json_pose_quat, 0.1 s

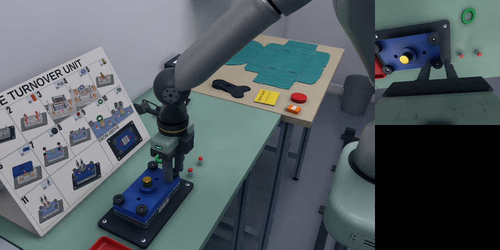R 480 268 928, 0 -1 -100, -5 -100 1, 35. Base. Camera 157 808 1467, 39 -74 -54, -88 -48 1
{"arm": {"position": [0.480, 0.268, 0.928], "rotation": [0.003, 1.000, -0.023, -0.001], "gripper": 0.035}, "base": [0.000, 0.000, 0.000]}

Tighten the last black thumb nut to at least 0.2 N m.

{"arm": {"rotation": [0.000, 0.974, 0.228, -0.003]}}
